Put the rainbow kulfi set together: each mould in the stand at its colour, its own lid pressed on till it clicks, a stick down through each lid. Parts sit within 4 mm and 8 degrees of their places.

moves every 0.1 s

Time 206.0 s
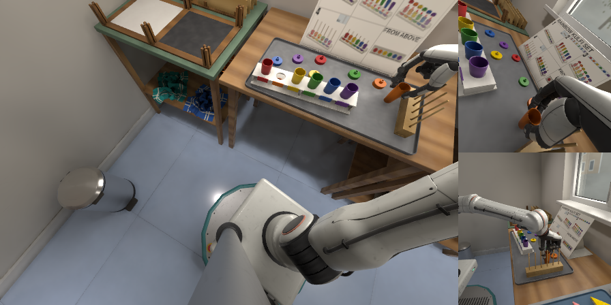C569 R655621360500600501479499598029t522542676i534593678m509592677r486557591l470556582e586541265

R499497499t501514497i499491498r500500496l501501496
R498486499500501500500t500512497r500500496l501501496
R497474500t500511497i499492498r500500496
R491465502500502500500t500510497m500495498r500501496l500501497
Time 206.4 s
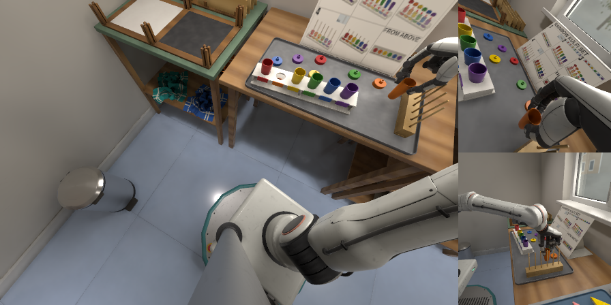C569 R654612356500600501479499598030t521541676i534592678m508592677r486557586l470557578e585539261

R484463503499504500500t500509498i499494498m500496499r499501496l500501497
R474464504500505500500r499501496l500501497
R467470505500505500500t501511498r499501496l500501497
R459476508500506500500t501513497i499493498m500495498
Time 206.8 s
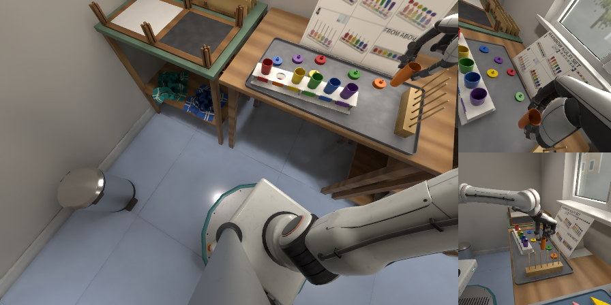C569 R642600362500600500488500599030t521541676i534592678m508592677r486558581l469559573e577535261

R452481509500507500500r500502498l500501498
R450487509500507500500r500502499
R448491510500507500500t501512497m500496499r500502499
R447495510500507500500
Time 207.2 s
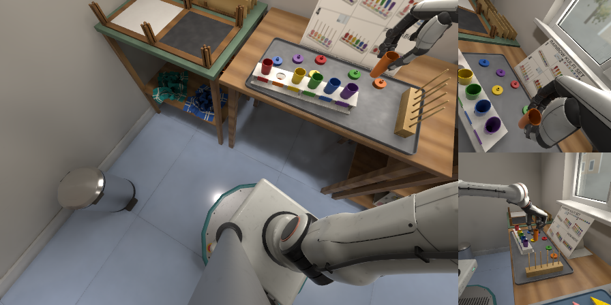C569 R620595367500600500499500600030t521541676i534592678m509592677r486560579l469560572e563530254

R447497509500507500500
R448498509501508501500i499493499
R447498510501508501500t501511498
R447498510500508500500
